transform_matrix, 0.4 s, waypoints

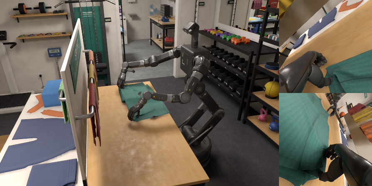R 657 -290 856, 35 1 -94, 16 98 8, 58, tips 15 10 123, 22 87 123, 4 80 125, -13 80 121, -27 82 109. L 632 307 830, 7 0 -100, -97 -24 -7, 52, tips 15 -13 124, 21 -80 125, 4 -79 126, -13 -79 122, -28 -81 109. Base. Camera 870 1871 1837, -17 -88 -44, -98 20 -3
right matrix: -0.924 0.163 0.347 0.657 0.178 0.984 0.014 -0.290 -0.339 0.075 -0.938 0.856; gripper: 0.058; thumb: 0.015 0.010 0.123; index: 0.022 0.087 0.123; middle: 0.004 0.080 0.125; ring: -0.013 0.080 0.121; little: -0.027 0.082 0.109
left matrix: 0.238 -0.969 0.069 0.632 -0.971 -0.239 0.004 0.307 0.013 -0.068 -0.998 0.830; gripper: 0.052; thumb: 0.015 -0.013 0.124; index: 0.021 -0.080 0.125; middle: 0.004 -0.079 0.126; ring: -0.013 -0.079 0.122; little: -0.028 -0.081 0.109
base: 0.000 0.000 0.000

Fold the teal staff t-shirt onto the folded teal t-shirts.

right matrix: -0.926 0.161 0.342 0.655 0.174 0.985 0.007 -0.292 -0.336 0.066 -0.940 0.854; gripper: 0.012; thumb: 0.018 0.049 0.115; index: 0.020 0.063 0.122; middle: 0.004 0.069 0.123; ring: -0.013 0.076 0.121; little: -0.027 0.078 0.109
left matrix: 0.239 -0.968 0.071 0.631 -0.971 -0.239 0.005 0.307 0.013 -0.070 -0.997 0.830; gripper: 0.051; middle: 0.003 -0.078 0.126; ring: -0.013 -0.080 0.122; little: -0.028 -0.082 0.109
base: -0.001 0.000 0.000
